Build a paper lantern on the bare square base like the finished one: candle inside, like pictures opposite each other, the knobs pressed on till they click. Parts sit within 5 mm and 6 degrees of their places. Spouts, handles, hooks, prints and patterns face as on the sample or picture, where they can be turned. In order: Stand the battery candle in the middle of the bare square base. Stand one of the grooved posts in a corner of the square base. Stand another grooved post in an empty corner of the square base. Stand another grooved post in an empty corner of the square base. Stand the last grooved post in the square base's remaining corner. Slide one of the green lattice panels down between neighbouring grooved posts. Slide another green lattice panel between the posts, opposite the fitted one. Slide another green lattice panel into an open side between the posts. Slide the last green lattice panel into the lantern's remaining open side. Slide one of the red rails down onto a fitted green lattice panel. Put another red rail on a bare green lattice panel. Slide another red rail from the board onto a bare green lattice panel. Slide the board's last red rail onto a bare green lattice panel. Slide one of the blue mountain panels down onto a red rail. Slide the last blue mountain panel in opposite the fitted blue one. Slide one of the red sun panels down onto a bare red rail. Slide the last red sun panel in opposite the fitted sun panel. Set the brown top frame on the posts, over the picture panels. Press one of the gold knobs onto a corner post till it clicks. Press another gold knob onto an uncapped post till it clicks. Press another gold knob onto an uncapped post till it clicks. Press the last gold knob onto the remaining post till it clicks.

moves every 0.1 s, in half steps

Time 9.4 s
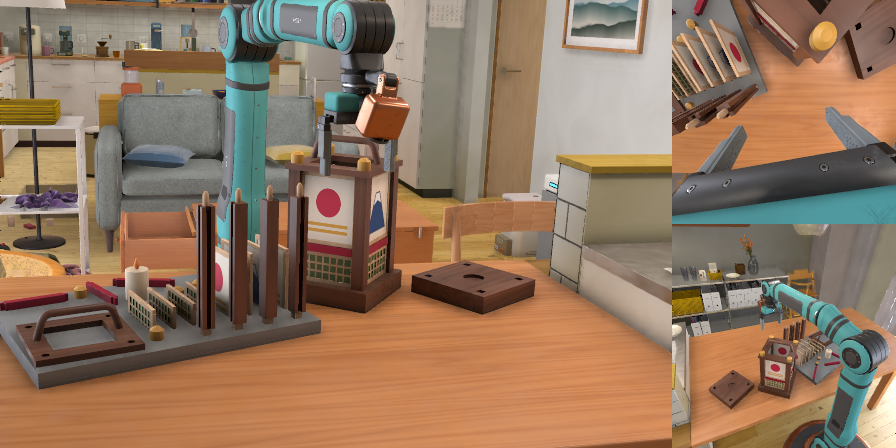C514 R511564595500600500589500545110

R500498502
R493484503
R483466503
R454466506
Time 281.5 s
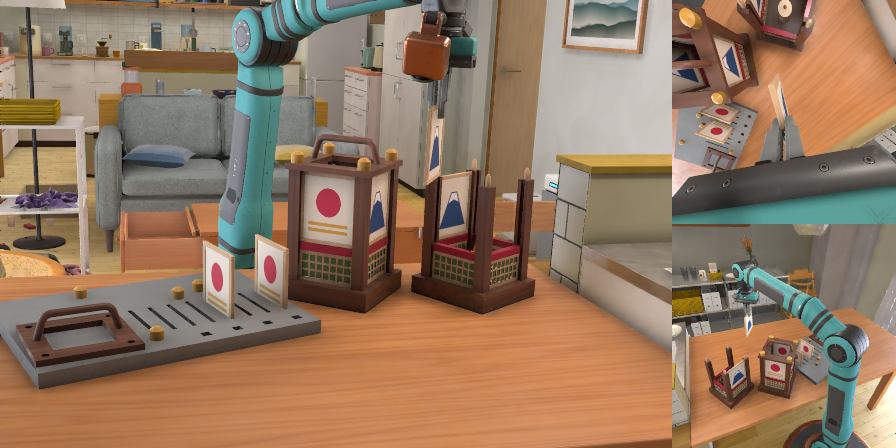C514 R546540603499600499594500465005

R607476597500538498500
R605478597502538498500
R605478597502538498500
R605478597502536498500
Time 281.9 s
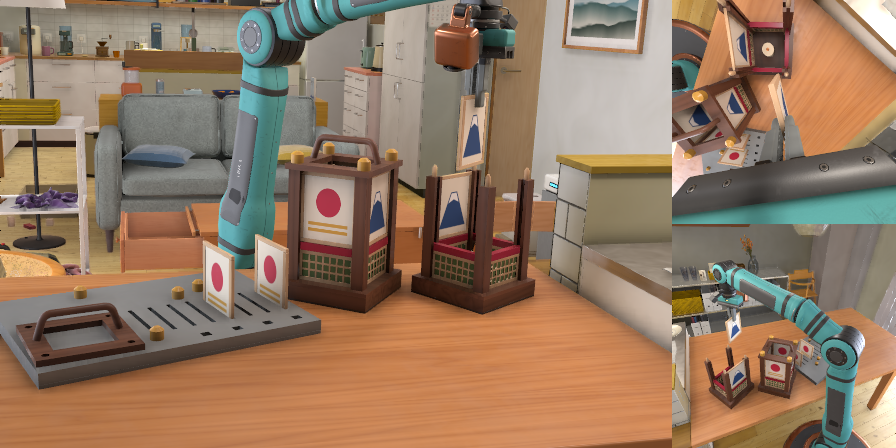C514 R564536619500600499584500445005

R603480597500536500500
R596490592500534500500
R584504579500530500500
R557524556502522498500
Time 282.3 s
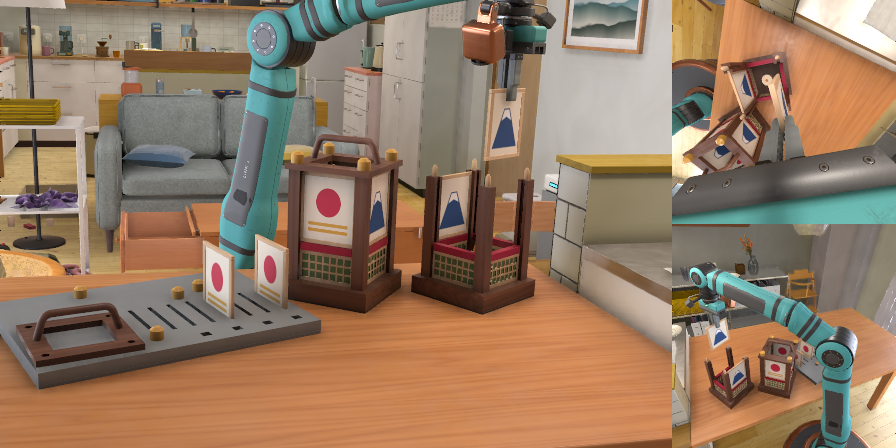C514 R581536634499600499572500431005

R533536532
R512530514
hold
hold
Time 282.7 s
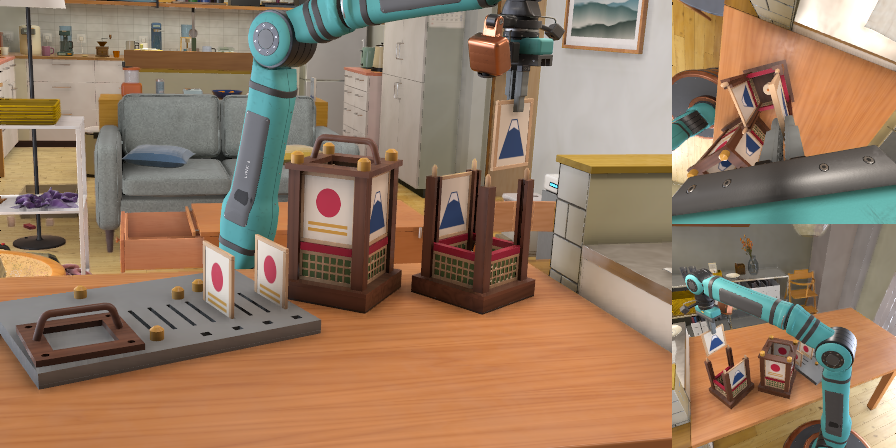C514 R584540636500600500569500428005

hold
R496498499
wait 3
R494496501
hold
hold
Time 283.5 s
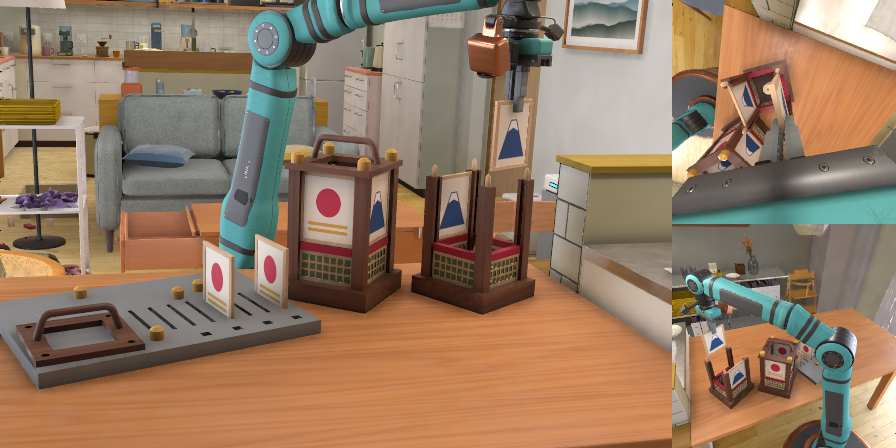C514 R583540636500600500569500428005

R496498499
hold
hold
hold
R498498502
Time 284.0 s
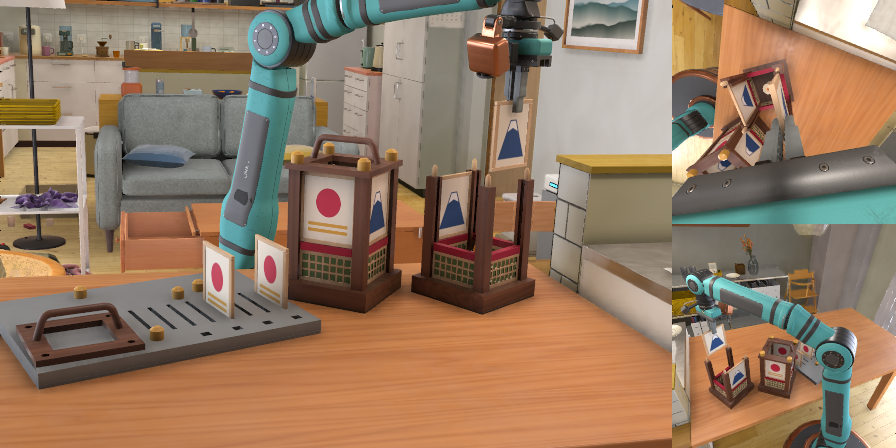C514 R583541636500600500569500428005

R498504502
R498508502
R498510502
R498510502
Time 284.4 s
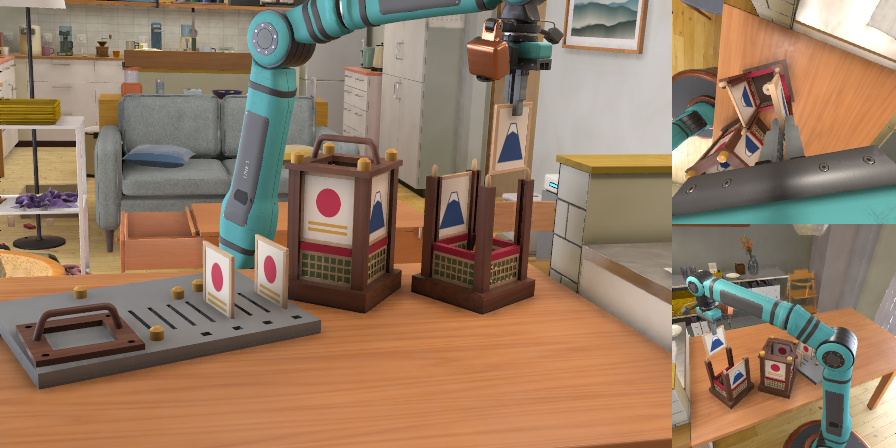C514 R583542636500600500569500428005

R496510501
R496510501
R496512501
R498512502
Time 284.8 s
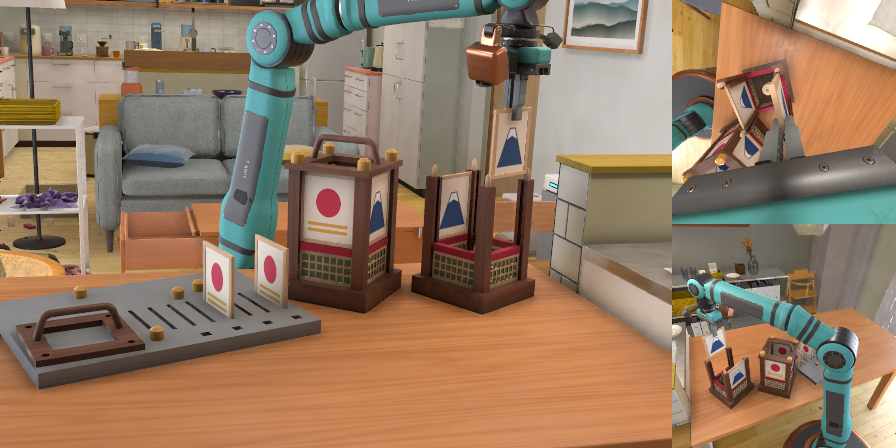C514 R583545636500600500569500428005

R498512502
R498510500
R498510500
R498510500
